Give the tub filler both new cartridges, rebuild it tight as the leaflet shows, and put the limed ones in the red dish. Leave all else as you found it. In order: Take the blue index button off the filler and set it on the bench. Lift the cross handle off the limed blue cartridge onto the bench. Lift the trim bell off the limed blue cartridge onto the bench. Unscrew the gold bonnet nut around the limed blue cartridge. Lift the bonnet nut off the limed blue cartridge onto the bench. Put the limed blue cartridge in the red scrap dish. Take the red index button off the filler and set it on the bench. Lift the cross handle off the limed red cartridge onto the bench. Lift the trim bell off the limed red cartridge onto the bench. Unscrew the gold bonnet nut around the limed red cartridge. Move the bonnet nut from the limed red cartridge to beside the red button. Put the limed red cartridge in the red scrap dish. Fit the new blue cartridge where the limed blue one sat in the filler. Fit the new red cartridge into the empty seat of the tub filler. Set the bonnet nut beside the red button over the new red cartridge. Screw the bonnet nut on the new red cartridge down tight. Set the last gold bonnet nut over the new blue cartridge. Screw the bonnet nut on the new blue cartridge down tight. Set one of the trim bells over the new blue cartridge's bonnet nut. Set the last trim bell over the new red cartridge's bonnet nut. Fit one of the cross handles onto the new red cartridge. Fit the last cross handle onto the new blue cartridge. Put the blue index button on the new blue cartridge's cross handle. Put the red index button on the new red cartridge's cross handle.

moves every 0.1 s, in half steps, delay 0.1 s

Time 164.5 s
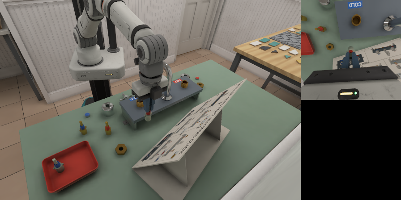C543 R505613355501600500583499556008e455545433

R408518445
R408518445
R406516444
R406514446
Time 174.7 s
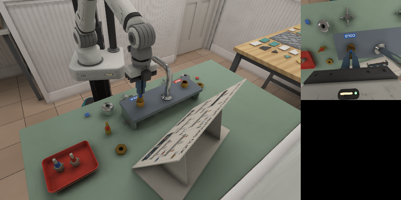C543 R499614381500600500583500556007e446526451

R500510500
R500510500
R500510500
R500510500
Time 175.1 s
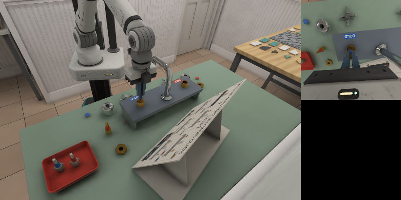C543 R499617381500600500583500556007e446526451

R500510500
R500510500
R499510502
R499510502
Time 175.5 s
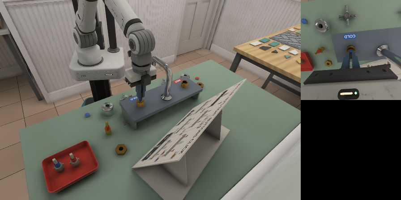C543 R499619381500600500583500556007e447527450

R500510500
hold
hold
R500504500
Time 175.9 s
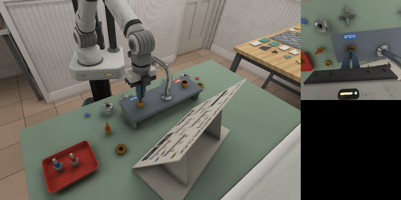C543 R499620381500600500583500556007e447527450

R500500500500500500521
hold
hold
hold
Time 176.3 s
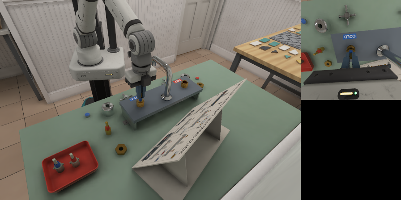C543 R499620381500600500583500556010e447527450

hold
hold
hold
hold
R499476502
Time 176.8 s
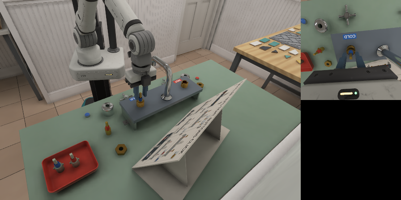C543 R499620381500600500583500556028e447527450

R496454499
R483452488
R466470473
R444492456
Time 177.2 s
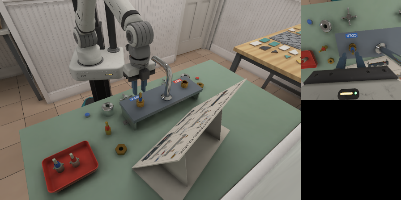C543 R497612379500600500583500556028e445525451

R426508442
R417524437
R417534437
R420542440
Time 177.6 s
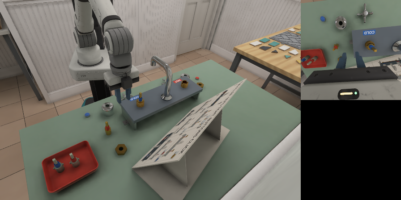C543 R481615367500600500583500556028e440526446

R426546442
R443544455
R463538472
R483522488
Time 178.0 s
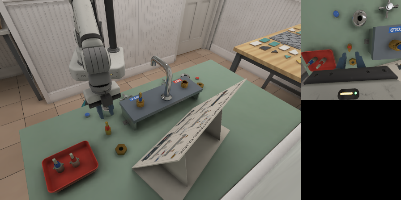C543 R467624356500600500583500556028e435531437

R495508496
hold
hold
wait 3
R504510501500482500500
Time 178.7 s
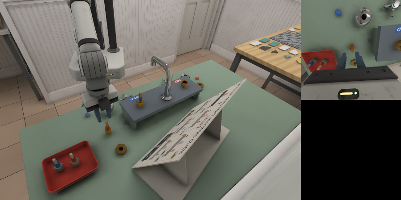C543 R466626355500600500583500556028e435532436

R506520502500462500500
R506532502500448500500
R506536502500444500500
R504540501500462500500
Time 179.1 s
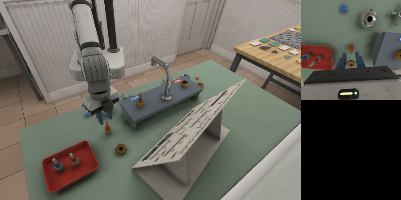C543 R467630355500600500568500574028e436533435

R502540501
R500526500500498500500
R500508500500500500472
hold
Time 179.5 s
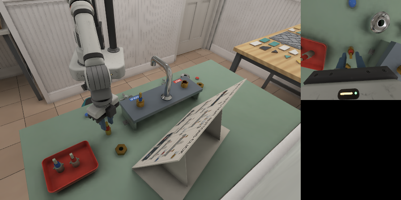C543 R467638355500600500554500584028e437536432

hold
hold
hold
hold
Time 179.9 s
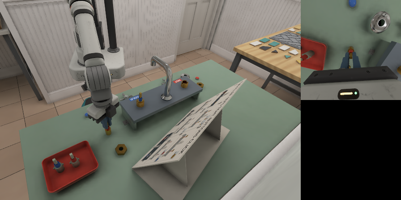C543 R467637355500600500554500584008e437536432

hold
hold
R504474501500498500507
R510448503500494500500
R529428507500490500500
